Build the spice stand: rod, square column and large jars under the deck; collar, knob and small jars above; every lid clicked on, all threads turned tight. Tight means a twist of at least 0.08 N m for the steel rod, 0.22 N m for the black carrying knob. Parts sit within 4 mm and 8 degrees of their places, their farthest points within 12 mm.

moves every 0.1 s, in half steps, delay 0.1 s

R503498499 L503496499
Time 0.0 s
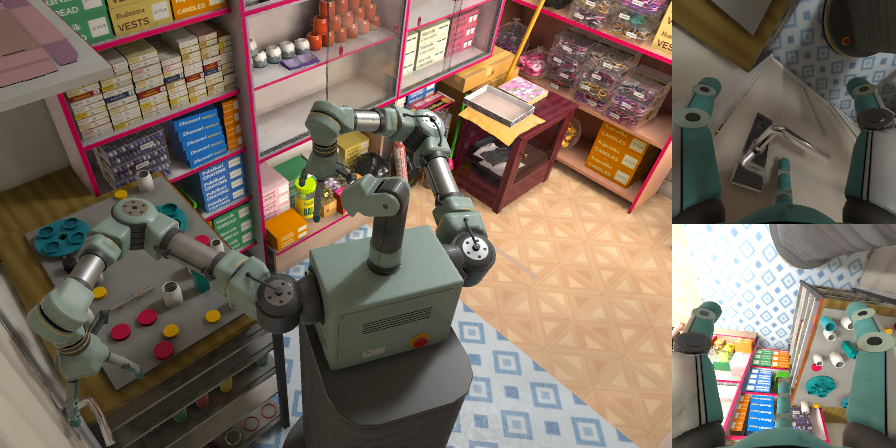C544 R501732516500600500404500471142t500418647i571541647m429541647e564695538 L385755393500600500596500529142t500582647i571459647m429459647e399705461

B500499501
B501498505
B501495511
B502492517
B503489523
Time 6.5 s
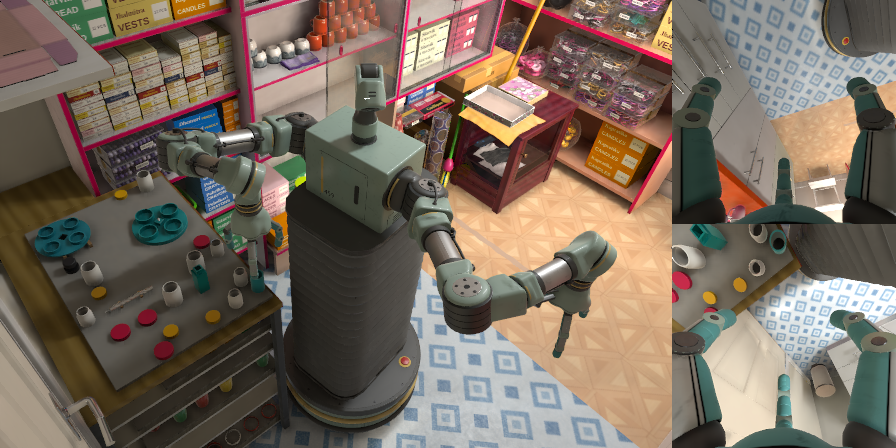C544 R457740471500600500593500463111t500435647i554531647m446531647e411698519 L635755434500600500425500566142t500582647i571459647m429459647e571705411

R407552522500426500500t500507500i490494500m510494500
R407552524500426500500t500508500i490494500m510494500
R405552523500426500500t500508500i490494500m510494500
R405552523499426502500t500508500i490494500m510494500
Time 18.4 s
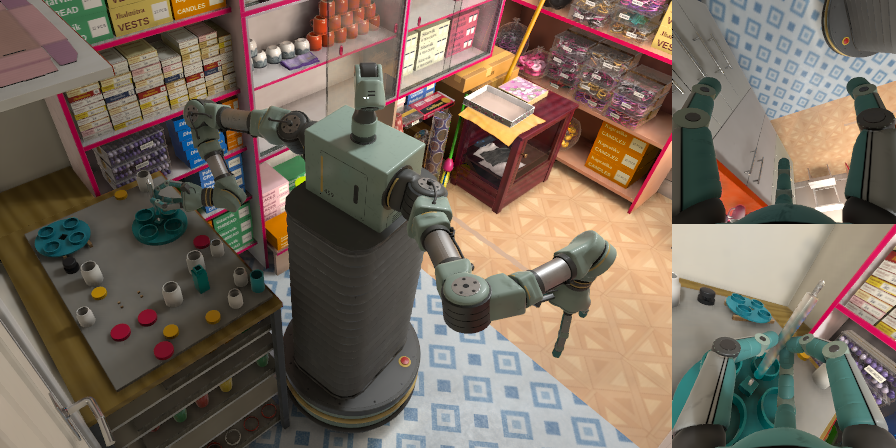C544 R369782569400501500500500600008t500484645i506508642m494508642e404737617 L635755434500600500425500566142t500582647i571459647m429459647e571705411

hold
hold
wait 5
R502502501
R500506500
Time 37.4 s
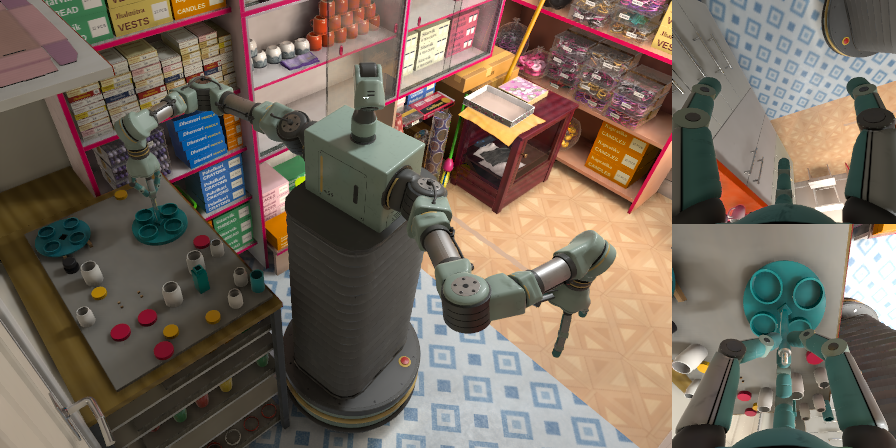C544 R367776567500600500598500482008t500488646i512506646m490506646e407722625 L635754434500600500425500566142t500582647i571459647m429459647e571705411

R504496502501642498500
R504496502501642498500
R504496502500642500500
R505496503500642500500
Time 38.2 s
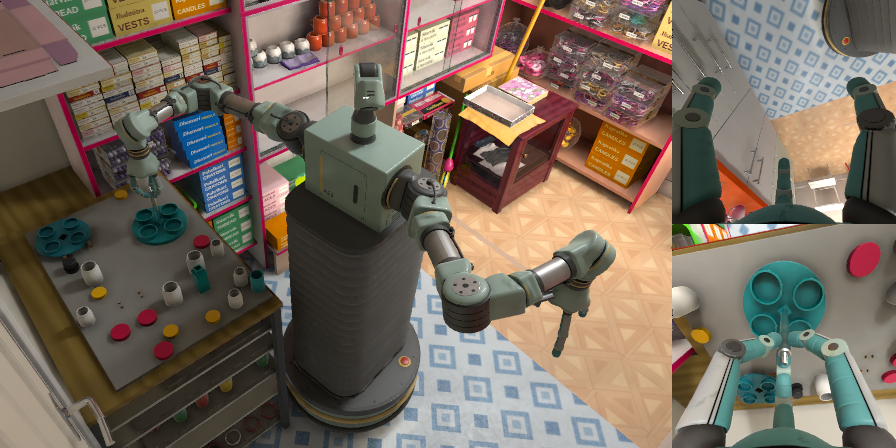C544 R367776567500600500492500400008t500489646i511506646m489506646e407722625 L635754434500600500425500566142t500582647i571459647m429459647e571705411

R504496500500642500500
R504496500500642500500
R504496500500642500500
R504496500498642499500
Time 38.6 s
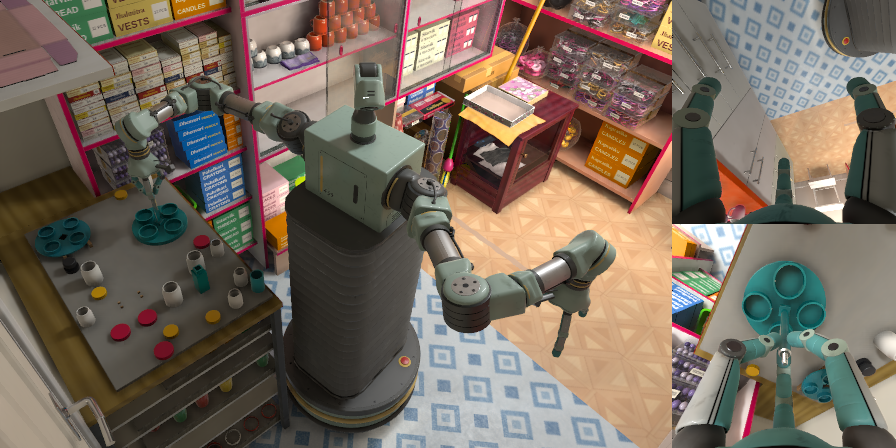C544 R367776567500600500424500435008t500489646i512506646m489506646e407722625 L635754435500600500425500566142t500582647i571459647m429459647e571705411

R503496499498642499500
R503496499500644500500
R503496499500644500500
R503496499500644500500
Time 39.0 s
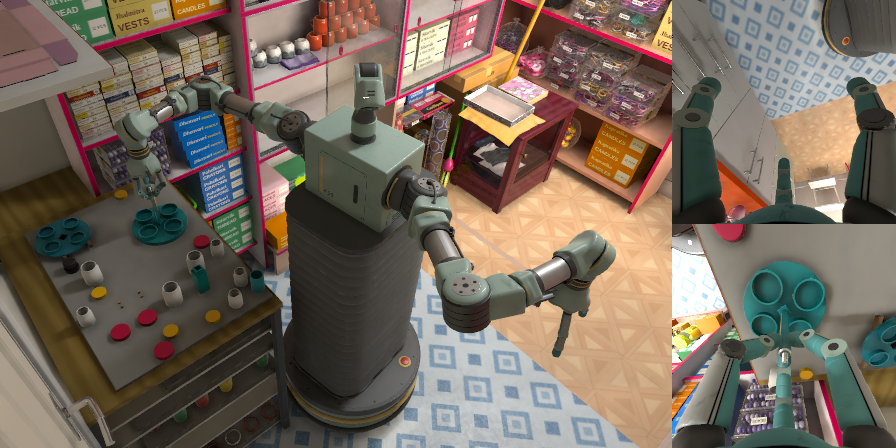C544 R367776567500600500400500508008t500489646i512506646m489506646e407722625 L635754435500600500425500566142t500582647i571459647m429459647e571705411

R503496499500640500500
R503496499500622500500
R503496499500596500500
R503496499500560500500
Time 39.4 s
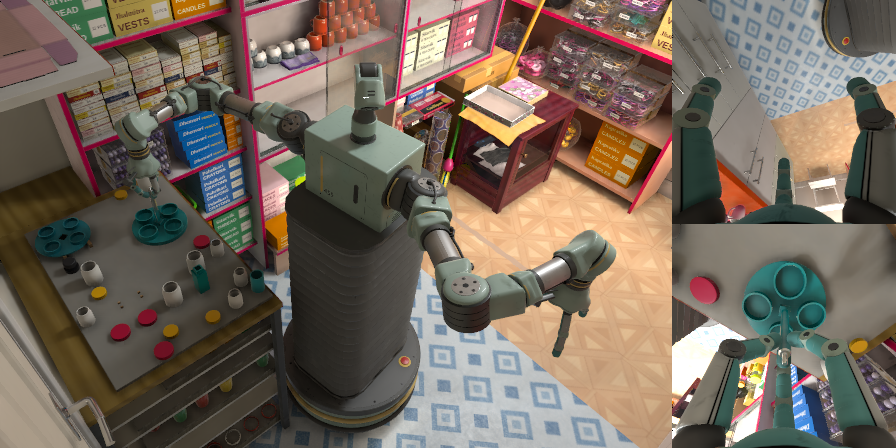C544 R367776567500600500439500579008t500489646i512506646m489506646e407722624 L635754434500600500425500566142t500582647i571459647m429459647e571705411

hold
hold
hold
Ri483492490
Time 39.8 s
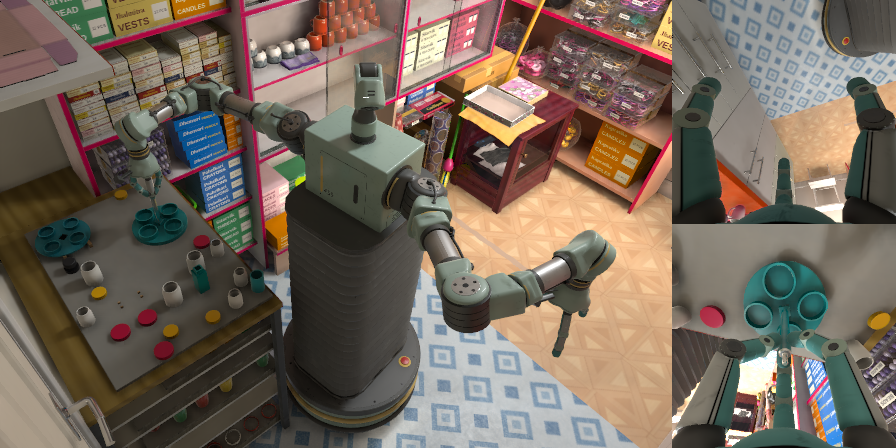C544 R367776566500600500456500590008t500489646i512506646m490506646e407722624 L635754435500600500425500566142t500582647i571459647m429459647e571705411

hold
Rt500506497i491496496m508495496
R502494501t500499500i500499500m501500500
R502494501500478500500t500498500i501500500m499501500
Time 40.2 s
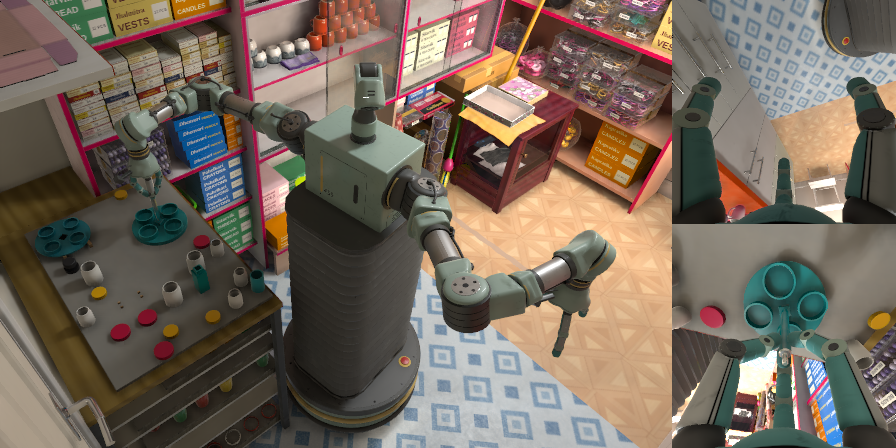C544 R367776566500600500455500590009t500489646i512507646m489506646e407722624 L635754435500600500425500566142t500582647i571459647m429459647e571705411

R502496501500436500500t500497500i502501500m498501500
R504498502500394500500t500497500i503501499m497501499
R503500504499370502500t500497500m498501499
R503498504499360502500i501500500
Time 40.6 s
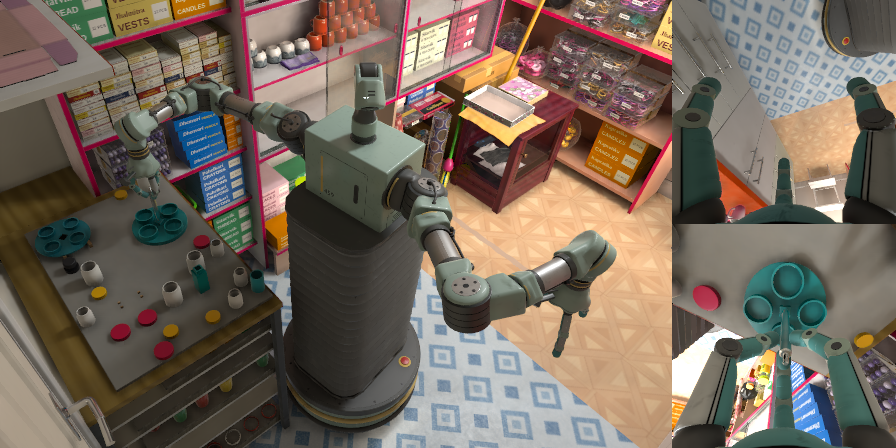C544 R367776566500600500421500562016t500484646i515508646m486508646e407722624 L635754434500600500425500566142t500582647i571459647m429459647e571705411

R501498503499358502500t500498500i501501500m499501500
R501498503500358500500i501501501m499501501
R501498503500358500500t500498501m499501501
R501498503500358500500
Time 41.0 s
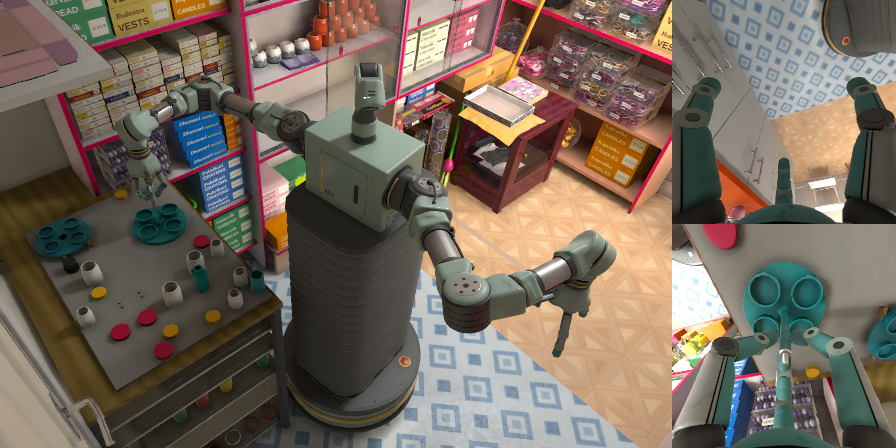C544 R367776566500600500400500498019t500483646i516509646m485509646e407722625 L635754434500600500425500566142t500582647i571459647m429459647e571705411

R501498503500356500500i500501500
R501498503500356500500m499500500
R501498503500356500500
R501498503500358500500
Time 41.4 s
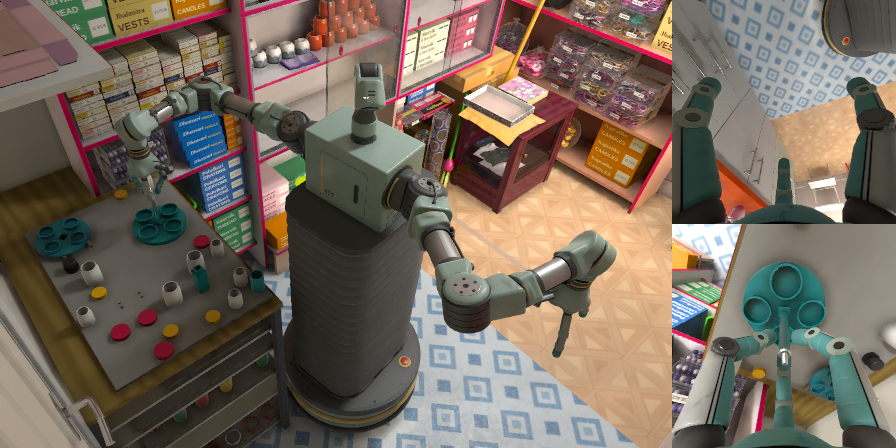C544 R367776567500600500431500428021t500481647i516509647m484509647e407722625 L635754434500600500425500566142t500582647i571459647m429459647e571705411

R501498503500358500500
R502498501500358500500
R500496500499358502500
R502498501499358502500
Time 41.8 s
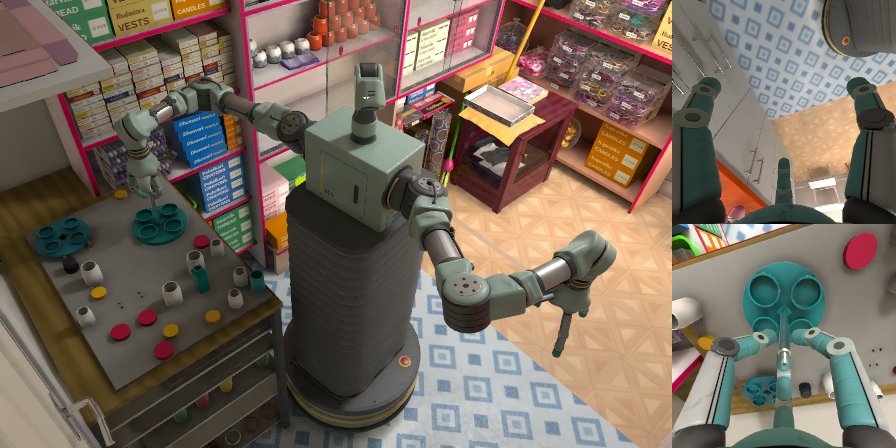C544 R367776567500600500502500400022t500481647i516510646m483509647e407723624 L635754434500600500425500566142t500582647i571459647m429459647e571705411

R500498500499358502500
R502498501500356500500
R502498501500356500500
R502498501500356500500
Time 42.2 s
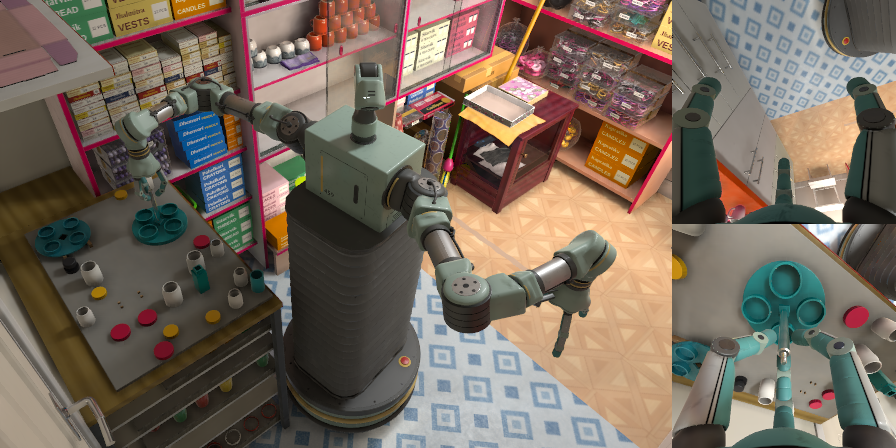C544 R367776567500600500572500431022t500481647i516510646m483509647e407723625 L635754434500600500425500566142t500582647i571459647m429459647e571705411

R500496500500358500500
R502496501500358500500
R502498501500358500500
R502498501500358500500
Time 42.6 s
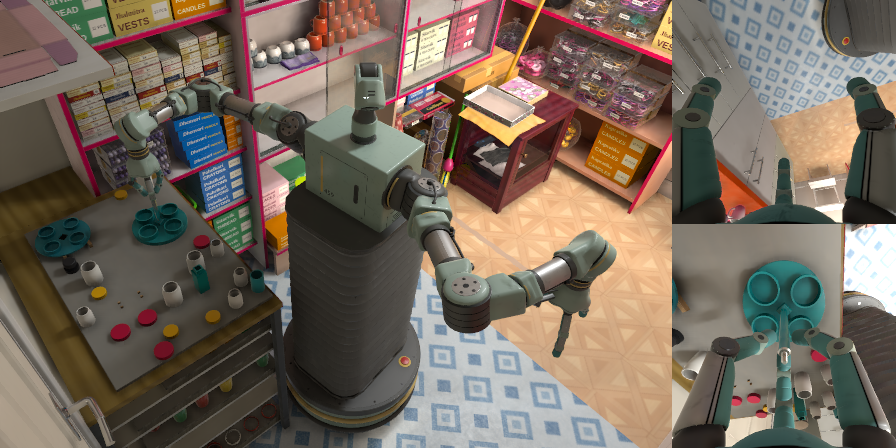C544 R367776566500600500600500502022t500481647i516510646m483509647e407723624 L635754434500600500425500566142t500582647i571459647m429459647e571705411

R502498501499356502500
R502498501500356500500
R502498501500356500500
R504498502500370500500
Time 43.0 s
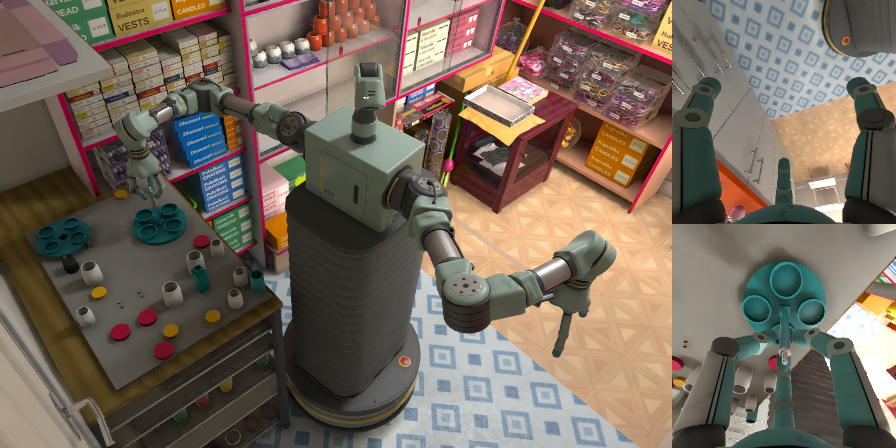C544 R367776566500600500569500572022t500481647i516510646m483509647e407724624 L635754434500600500425500566142t500582647i571459647m429459647e571705411

R504498502498390499500
R504498502498422499500
R502496501500454500500
hold
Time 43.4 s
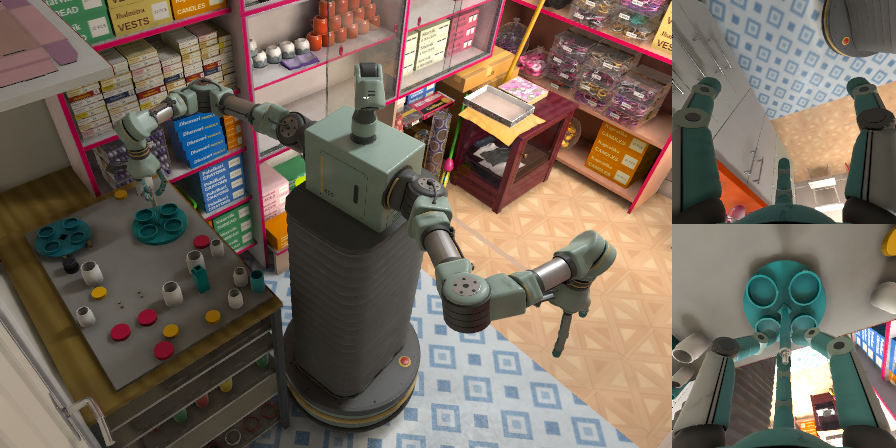C544 R367776566500600500517500598022t500481647i516510646m483509647e407724624 L635754434500600500425500566142t500582647i571459647m429459647e571705411

hold
R502498501
hold
Rt500505500i497498500m504498500
Ri496497500
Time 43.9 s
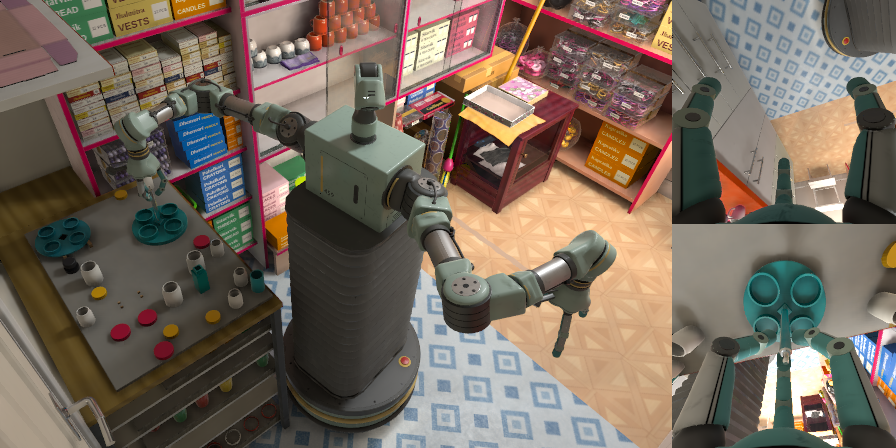C544 R367776566500600501512499599021t500482647i516509646m484509647e407724624 L635754434500600500425500566142t500582647i571459647m429459647e571705411

Rt500505500m505498500
Rt500505500i496497500m505497500
Rt500502499i498499499m502499499
Rt500505497i493496496m506496496
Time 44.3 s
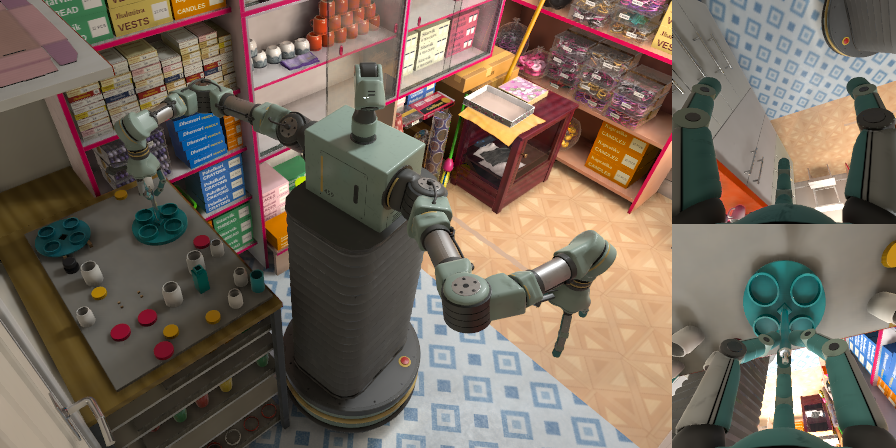C544 R367776566500600501512499599011t500487647i513507647m488507647e407724624 L635754434500600500425500566142t500582647i571459647m429459647e571705411

Rt500508495i488494493m511494493
Rt500509495i487493493m512494493
R502496501498508499500
R502496501500544500500i488493493
R501496503500586500500
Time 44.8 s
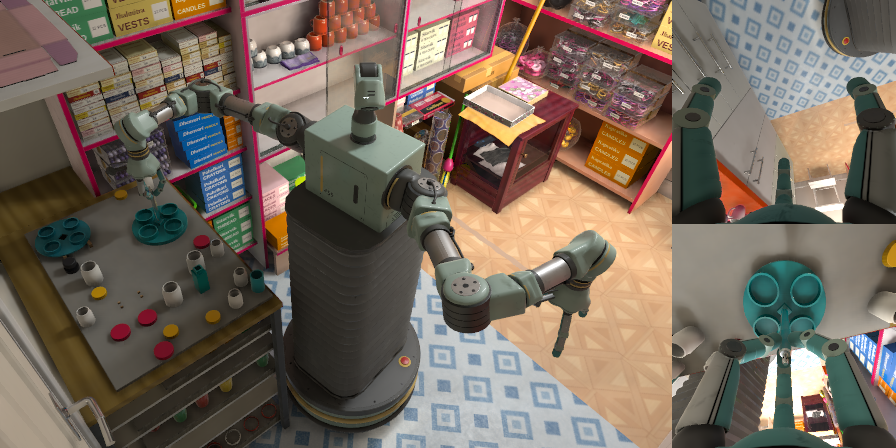C544 R367776566500600500514500599009t500489646i512507646m489506646e407724624 L635754434500600500425500566142t500582647i571459647m429459647e571705411

R501496503500622500500
R501496503499636502500
R501496503499642502500t500509495i487493492m511493493
R503496504500642500500t500510495i485492491m513492492
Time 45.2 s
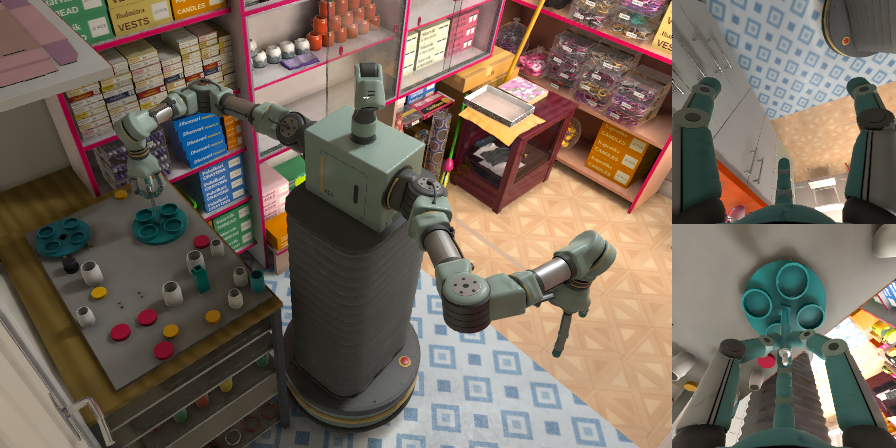C544 R367776566500600500569500572009t500489646i512506646m490506646e407724624 L635754434500600500425500566142t500582647i571459647m429459647e571705411

R503496504500642500500t500512494i483491490m514491491
R503496504500642500500
R503496504500644500500
R503496504500644500500i484492490
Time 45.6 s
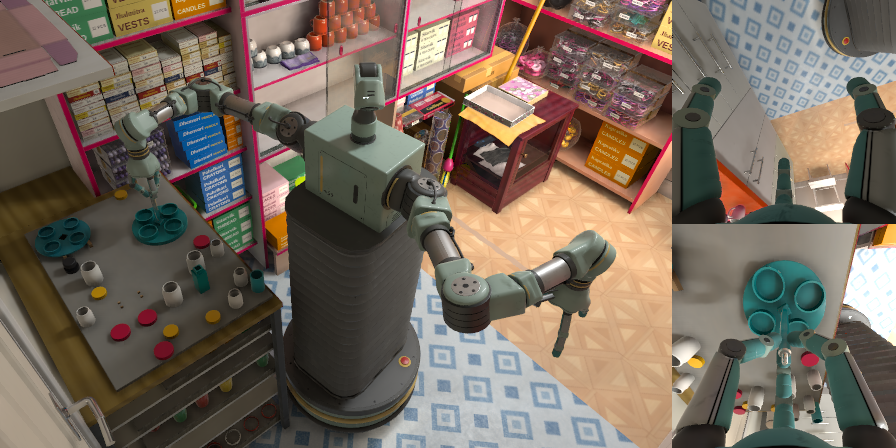C544 R367776566500600500600500502008t500488646i512506646m490506646e407723624 L635754434500600500425500566142t500582647i571459647m429459647e571705411

R504496502500644500500
R504496502501642498500
R504496502501642498500
R504496502501642498500
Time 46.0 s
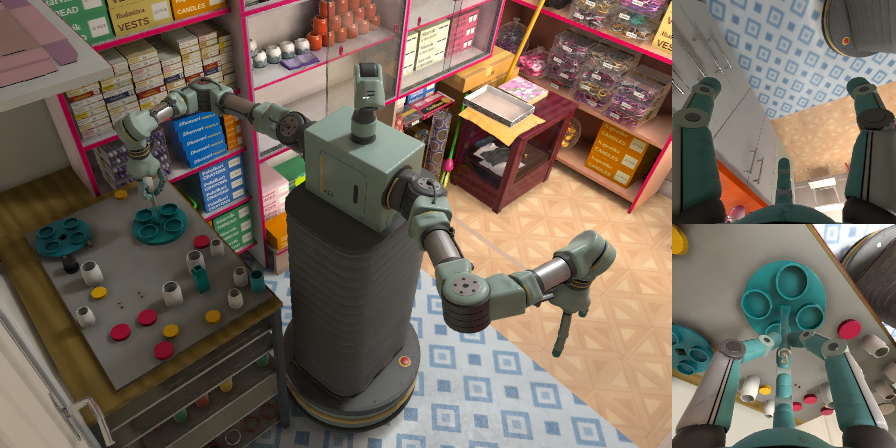C544 R367776567500600500572500431008t500488646i511506646m489506646e407723625 L635754434500600500425500566142t500582647i571459647m429459647e571705411

R505496503500642500500
R505496503500644500500
R506496501500644500500
R504496500500644500500
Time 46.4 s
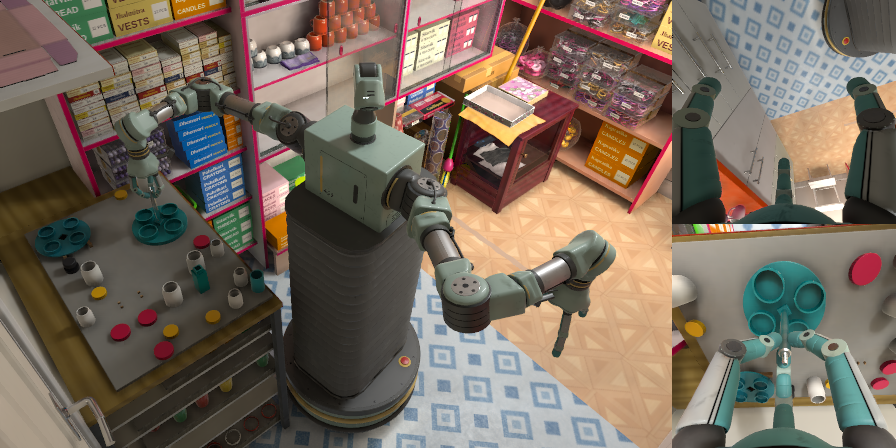C544 R367776567500600500502500400008t500489646i511506646m489506646e407723625 L635754434500600500425500566142t500582647i571459647m429459647e571705411

R504496500500642500500
R504496500500642500500
R504496500500642500500
R504496500500642500500
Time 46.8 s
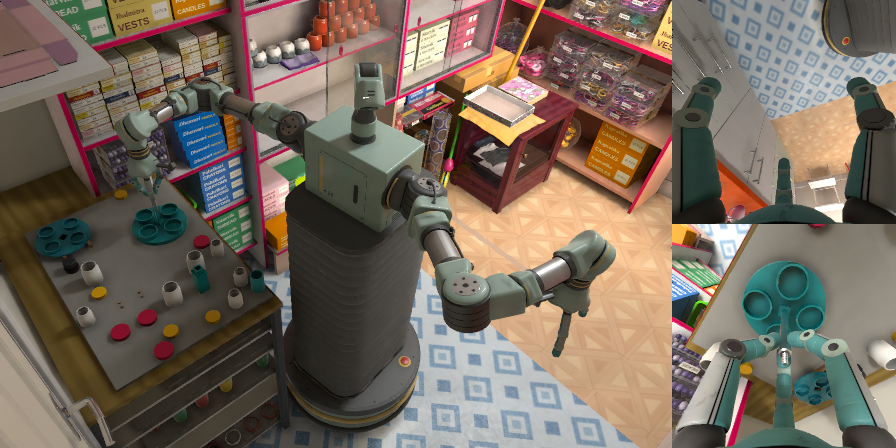C544 R367776567500600500431500428008t500489646i511506646m489506646e407723625 L635754435500600500425500566142t500582647i571459647m429459647e571705411

R504498500500642500500
R503496499500644500500
R503496499500644500500
R503496499500644500500
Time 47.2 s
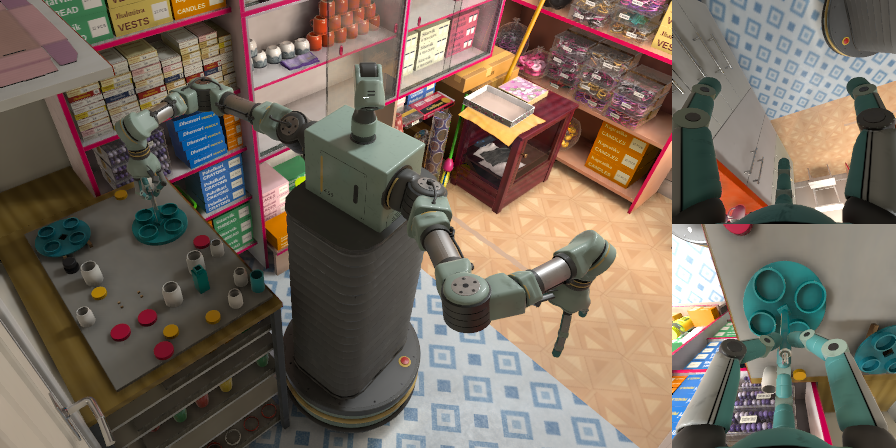C544 R367776567500600500400500498008t500489646i512506646m489506646e407723625 L635754434500600500425500566142t500582647i571459647m429459647e571705411

R503498499500642500500
R503498499500638500500
R503498499500622500500
R503496499500598500500
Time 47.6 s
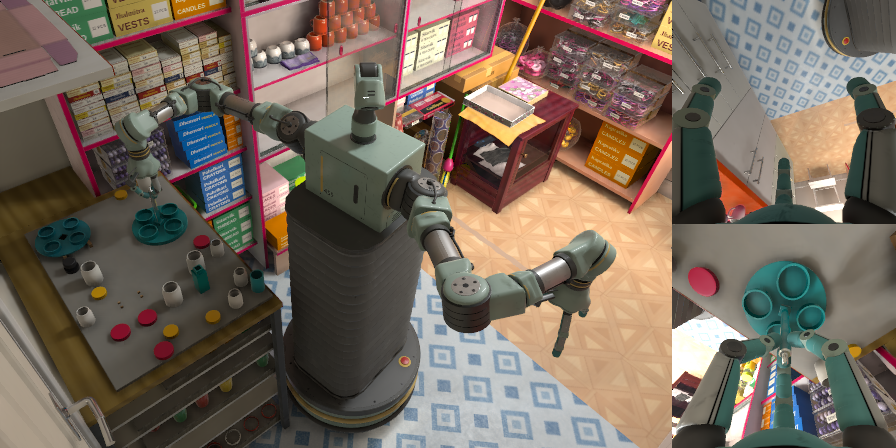C544 R367776567500600500427500569008t500489646i512506646m490506646e407723624 L635754434500600500425500566142t500582647i571459647m429459647e571705411

R502496501500562500500
hold
hold
hold
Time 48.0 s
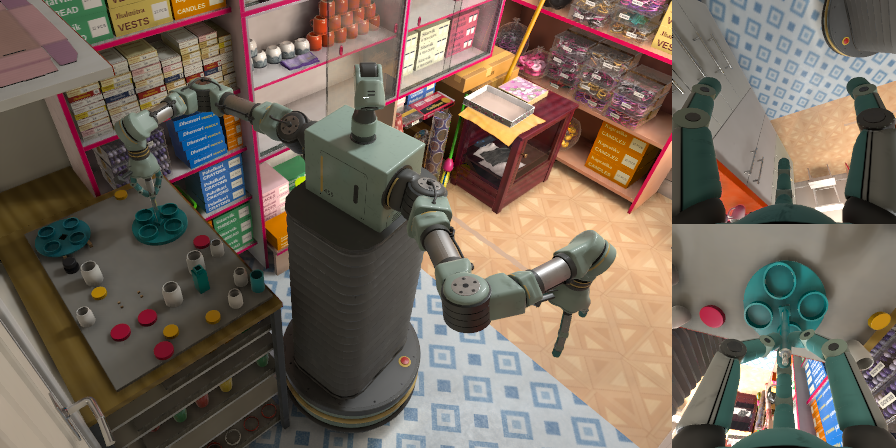C544 R367776566501600500455500590008t500489646i512507646m490506646e407723624 L635754434500600500425500566142t500582647i571459647m429459647e571705411

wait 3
R502496501
hold
hold
R502494501t500506497i491495495m508496496
R502494501499494502500t500501500i499500500m501500500
R502494501499456502500t500499500i501501500m499501500
R502496501499412502500t500497500i502501500m498501500
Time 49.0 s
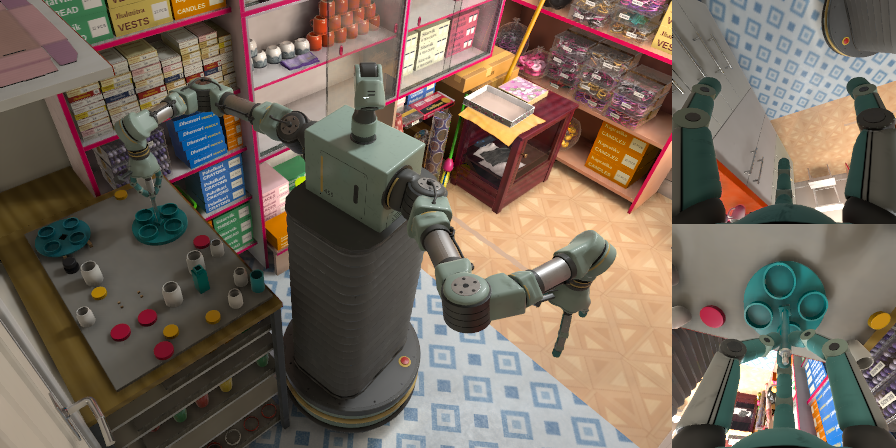C544 R367776566500600500454500589011t500488646i513507647m489507646e407723624 L635754434500600500425500566142t500582647i571459647m429459647e571705411

R502498501500376500500t500496499i503501499m497501499
R503498504500360500500
R503500504500356500500i501500500
R503498504500356500500t500498500m499501500
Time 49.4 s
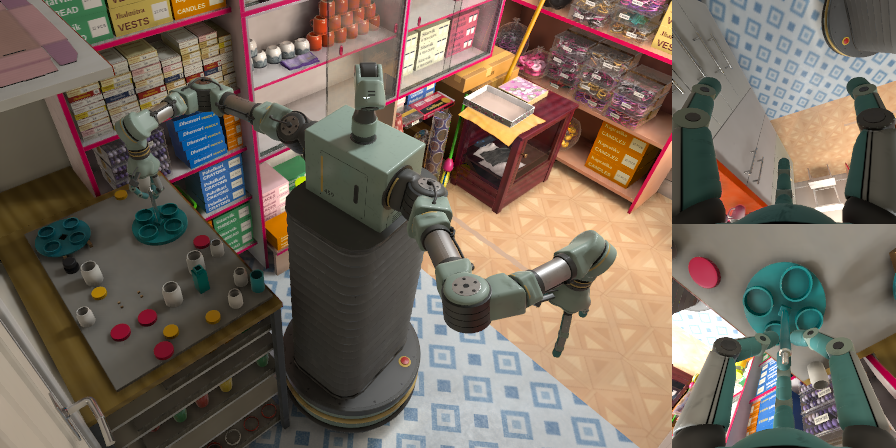C544 R367776566500600500410500544017t500484645i515508646m486508646e407723624 L635755434500600500425500566142t500582647i571459647m429459647e571705411

R501498503500356500500t500498501i500500501m499501501
R501498503500354500500i501501501m499501501
R501498503500354500500t500499501
R501498503500354500500
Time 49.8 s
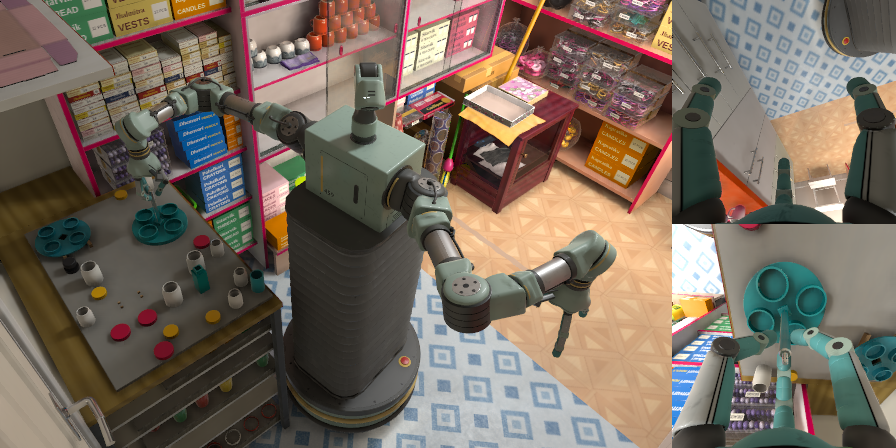C544 R367776567500600500406500467020t500482646i516509647m484509646e407723624 L635754434500600500425500566142t500582647i571459647m429459647e571705411

R501498503500356500500
R501498503500354500500
R500498500500354500500
R500498500500354500500
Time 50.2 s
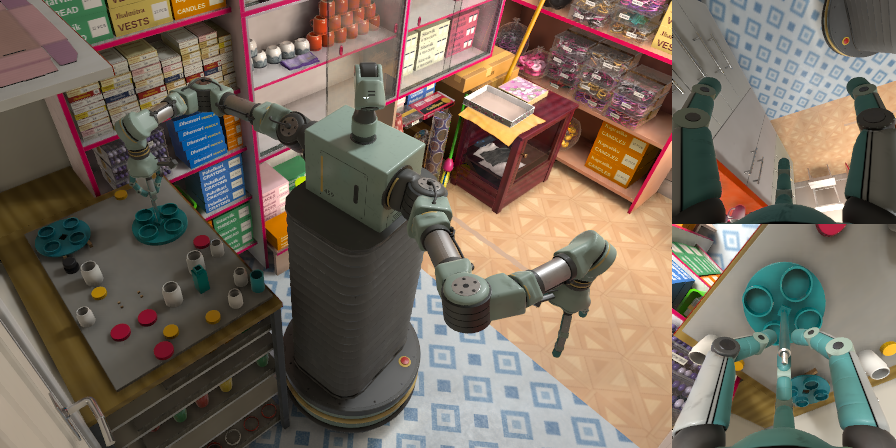C544 R367776567500600500458500409021t500482647i516509647m484509647e407723624 L635754434500600500425500566142t500582647i571459647m429459647e571705411

R502498501500354500500
R501498503500356500500
R501498503497356501500
R501498503500356500500
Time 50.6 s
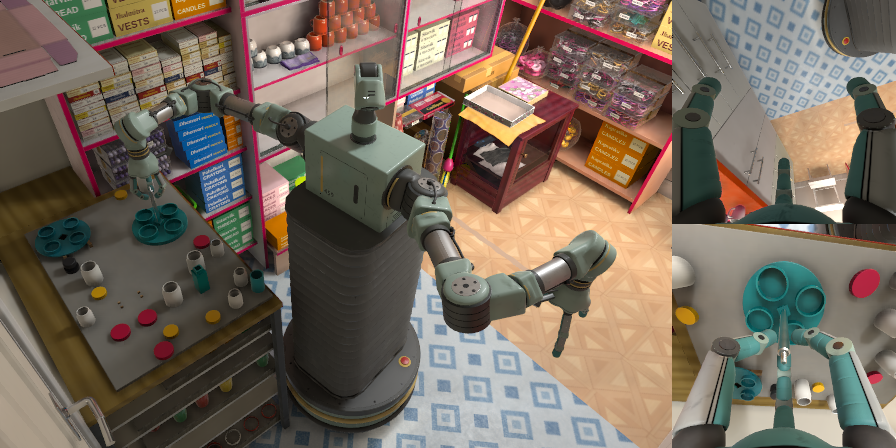C544 R367776567500600500545500411021t500482647i516509647m484509647e407724624 L635754434500600500425500566142t500582647i571459647m429459647e571705411

R500498500500354500500
R500496500500354500500
R501498498500354500500
R503498499498354499500e497498501
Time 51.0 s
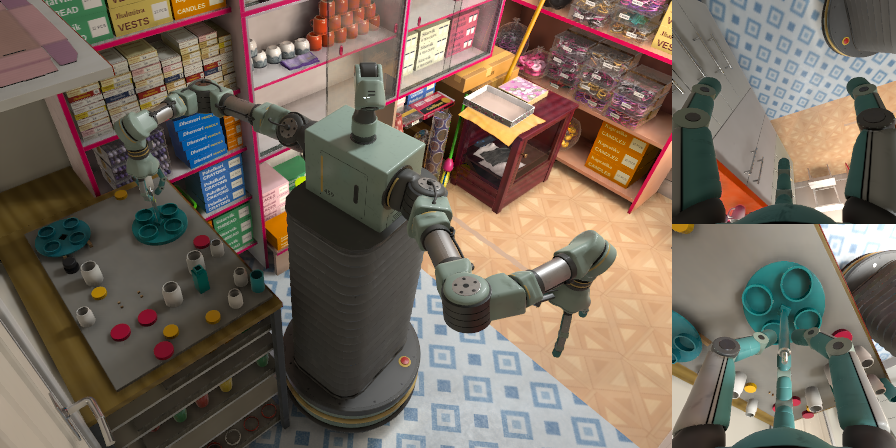C544 R367776567500600500592500461021t500482647i516509647m484509647e407724624 L635754434500600500425500566142t500582647i571459647m429459647e571705411

R503498499499354502500
R502498501497354501500
R502498501499356502500
R504498502500356500500
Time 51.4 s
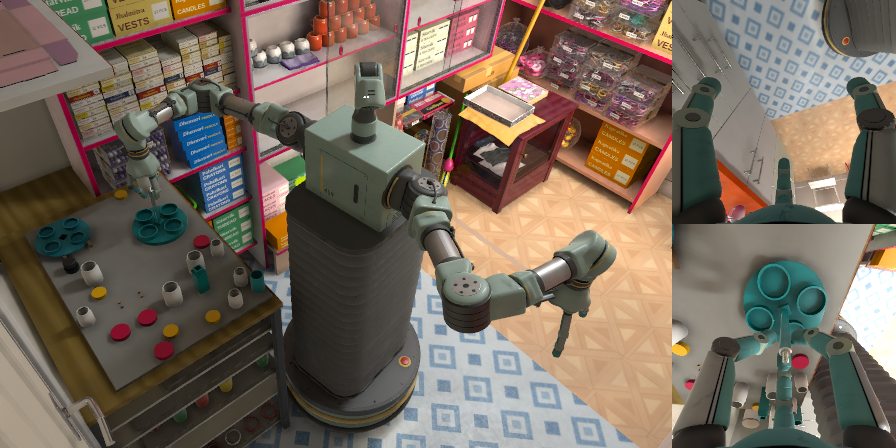C544 R367776566500600500592500539021t500482647i516509647m484509647e407724624 L635754434500600500425500566142t500582647i571459647m429459647e571705411

R504496502500356500500
R504498502500358500500
R502498501500376500500
R502498501500402500500
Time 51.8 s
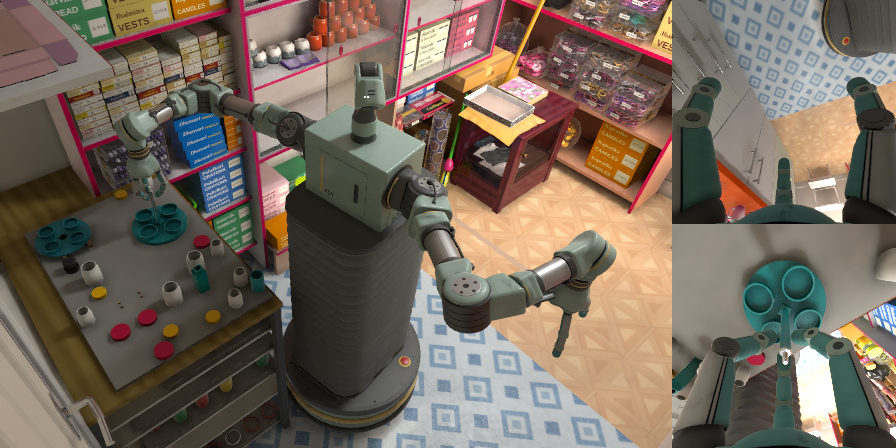C544 R367776566500600500537500593021t500482647i516509647m484509647e407724624 L635754434500600500425500566142t500582647i571459647m429459647e571705411

R502498501500438500500
hold
hold
hold
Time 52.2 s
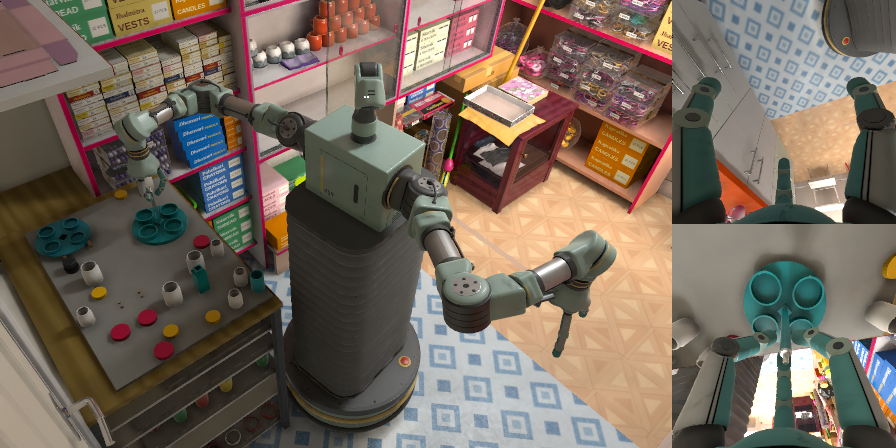C544 R367776566500600500503500600021t500482647i516509647m484509647e407725624 L635754434500600500425500566142t500582647i571459647m429459647e571705411

hold
Rt500504500i496498500m503498500
Rt500505500i495497500m504497500
Rt500505500i495497500m504497500
Rt500505500i495497500m505497500
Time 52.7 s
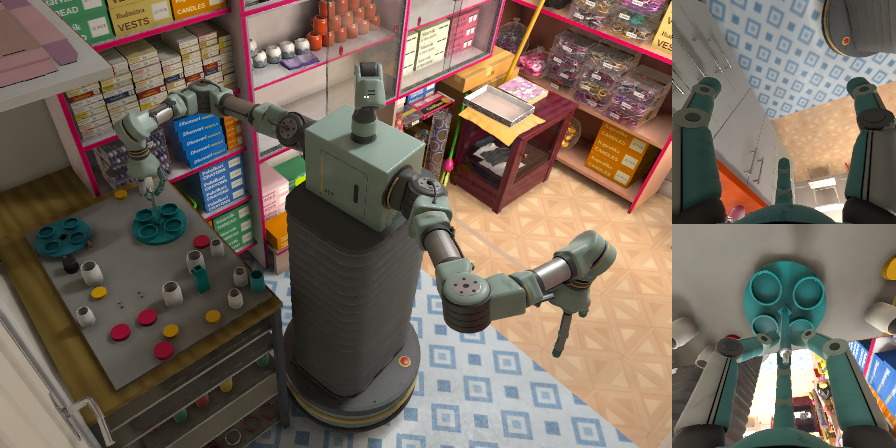C544 R367776566500600500503500600014t500486647i513507647m487507647e407725624 L635754434500600500425500566142t500582647i571459647m429459647e571705411

Rt500503499i495497497m504498498
Rt500506496i490495493m509495494
R502498501500506500500t500507495i488493492m511494493
R502498501500544500500m511494493
R502496501500588500500t500507496i488494493
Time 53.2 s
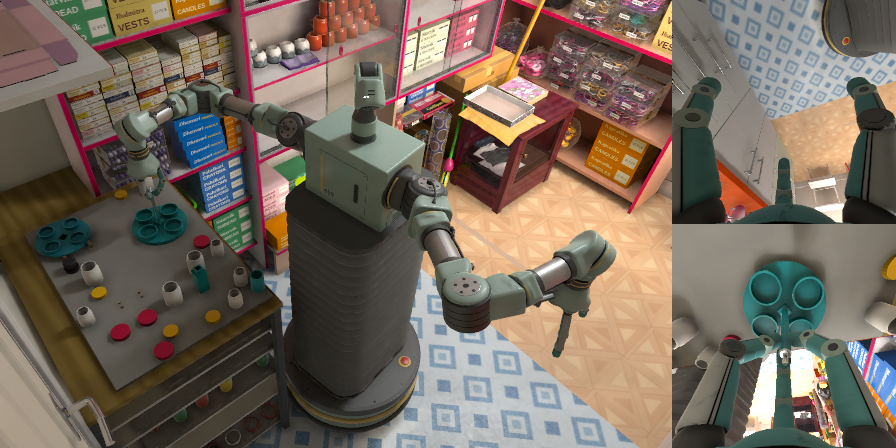C544 R367776566500600500503500600009t500488646i512506646m488506646e407725624 L635754434500600500425500566142t500582647i571459647m429459647e571705411

R502496501499624502500
R501496503499640502500
R501496503500644500500i486494492m511494493
R501496503500644500500t500509495i485493491m513493492
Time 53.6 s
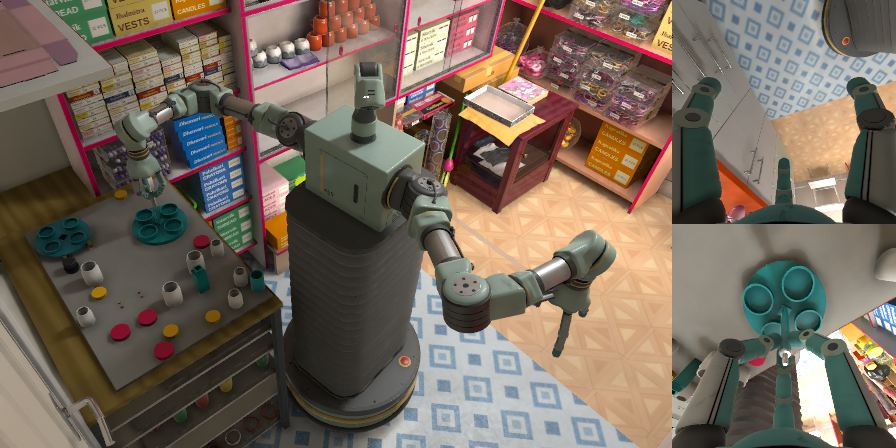C544 R367776566500600500555500584009t500489645i512506646m489506646e407724624 L635754434500600500425500566142t500582647i571459647m429459647e571705411

R501496503500644500500t500510494i483492490m515492491
R504496502500644500500t500511494
R504496502500646500500i482492490
R504496502500646500500
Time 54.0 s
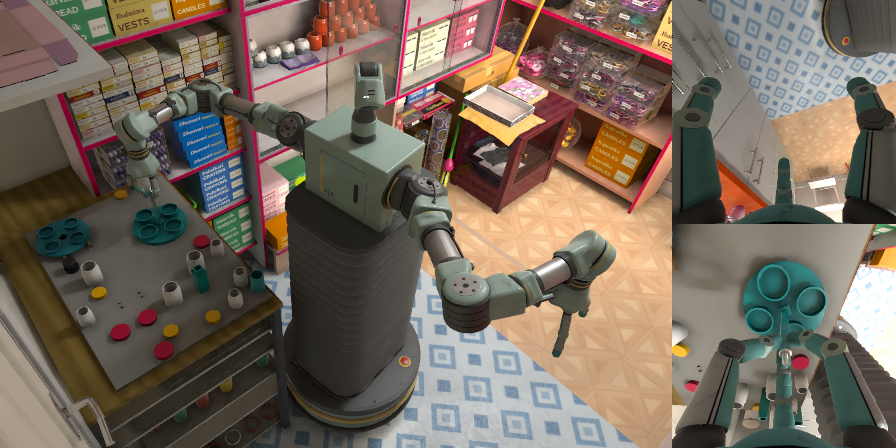C544 R367777566500600500598500520008t500489645i512506646m489506646e407724624 L635754434500600500425500566142t500582647i571459647m429459647e571705411

R504496502500646500500
R504496502500646500500
R504496502500646500500
R504496502500646500500
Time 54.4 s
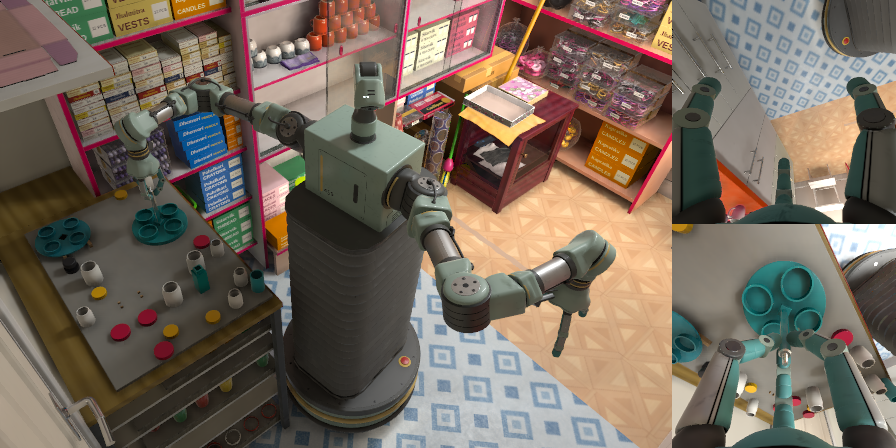C544 R367777567500600500582500443008t500489645i512505646m489506646e407723624 L635754435500600500425500566142t500582647i571459647m429459647e571705411

R504496502500646500500
R504496502500646500500
R504496500500644500500
R504496500500644500500
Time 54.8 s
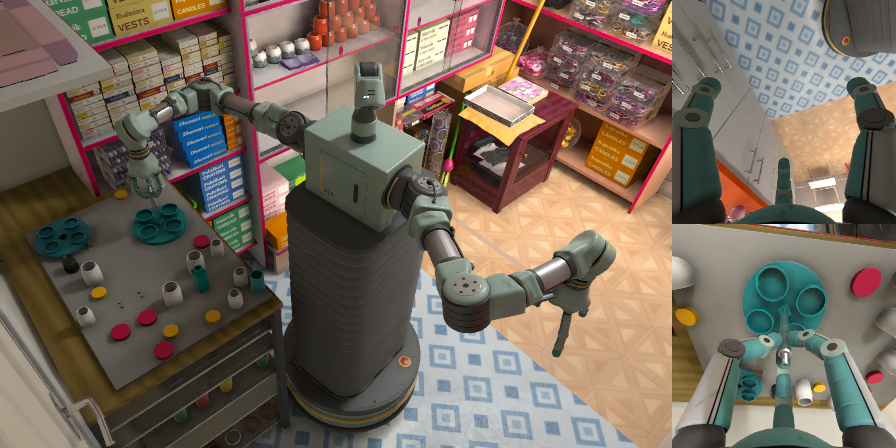C544 R367777567500600500516500401008t500489645i511505646m489506646e407723625 L635754435500600500425500566142t500582647i571459647m429459647e571705411

R504496500500644500500
R504496500500646500500
R504496500500646500500
R503496499500646500500
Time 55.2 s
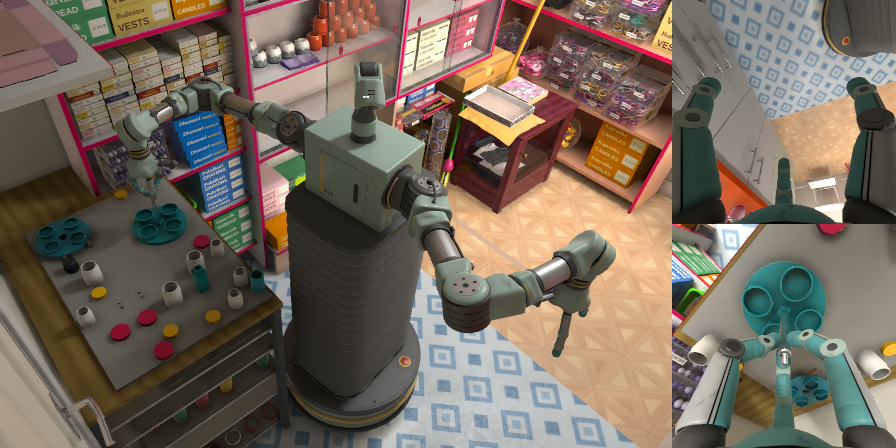C544 R367777567500600500441500419008t500489645i511505646m489506646e407723625 L635754435500600500425500566142t500582647i571459647m429459647e571705411

R503496499500646500500
R503496499500646500500
R503496499500646500500i483493490m516492490
R503496499500646500500
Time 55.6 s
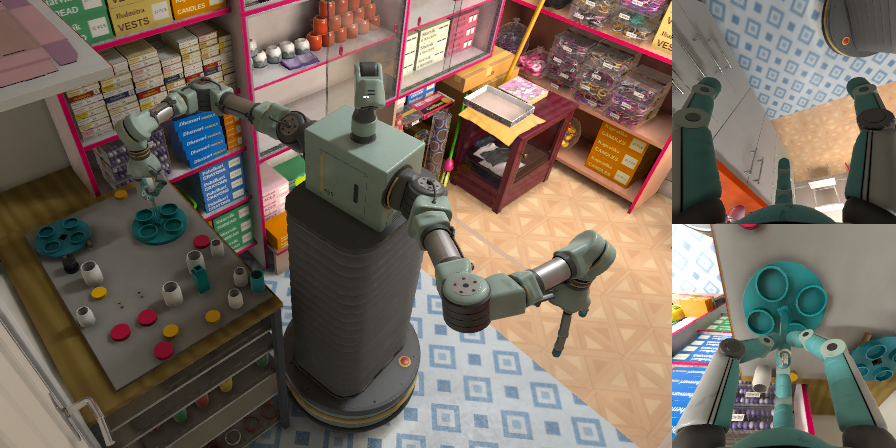C544 R367777567500600500401500487008t500489645i511506646m489506646e407723624 L635754435500600500425500566142t500582647i571459647m429459647e571705411

R503496499500646500500
R503496499500642500500
R502496501500622500500
R502496501500598500500
